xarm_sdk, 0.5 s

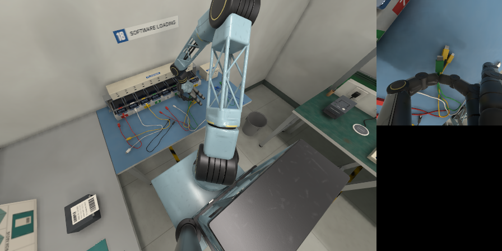R 587 -257 849, -19 -15 -97, -76 -60 24, 0, tips 0 -12 158, 30 107 171, 0 6 161, -30 100 174. Base. Camera -3 164 1631, 44 -31 -85, -57 -82 0
arm.set_servo_cartesian([587.2, -257.3, 848.9, 165.9, 0.0, -51.9])
arm.set_gripper_position(0)
arm.move_thumb(0.0, -12.4, 158.5)
arm.move_index(30.3, 107.1, 170.9)
arm.move_middle(0.0, 6.4, 160.7)
arm.move_ring(-30.3, 100.4, 174.2)
base.move(0.0, 0.0, 0.0)

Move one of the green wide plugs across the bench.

arm.set_servo_cartesian([532.6, -323.1, 856.1, 166.0, -0.1, -53.4])
arm.move_thumb(0.0, -4.6, 154.1)
arm.move_index(30.3, 107.4, 170.8)
arm.move_middle(0.0, -4.9, 154.0)
arm.move_ring(-30.3, 97.2, 175.2)
